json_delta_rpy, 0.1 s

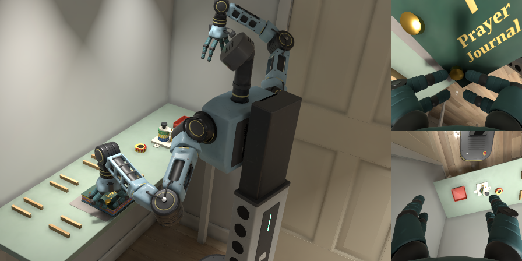R 406 -269 415, 0 0 -100, 0 100 0, 112, tips 19 -66 131, 19 66 131, -19 66 131, -19 -66 131. L 231 453 34, -8 3 -100, -43 -90 0, 24, tips 19 20 109, 19 -21 109, -19 -18 108, -19 18 107. Base. Camera -856 1266 1104, 58 -66 -48, -72 -69 8

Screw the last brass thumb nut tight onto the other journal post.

{"left": {"position": {"x": 0.4, "y": -4.4, "z": 0.4}, "rotation": {"roll": 0.0, "pitch": 0.0, "yaw": 12.0}}}
